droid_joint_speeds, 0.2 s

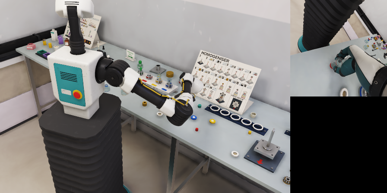R joints -1 62 103 99 -96 -90, 314 -395 49, 0 0 -100, -25 97 0, 20, tips 15 28 124, 24 63 126, 6 64 125, -10 40 63, -21 39 57. Torso joints 390. Base. Camera -966 -653 1017, 79 27 -55, 34 -94 2

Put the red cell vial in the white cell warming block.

[0.21, 0.07, 0.03, 0.10, 0.19, 0.60, 0.95, 0.000, 0.000, 0.000, -0.001, -0.006, -0.005, 0.000, 0.000, 0.000, 0.000, -0.002, -0.008, -0.003, 0.000, -0.008, 0.000, 0.000, 0.000, 0.00]
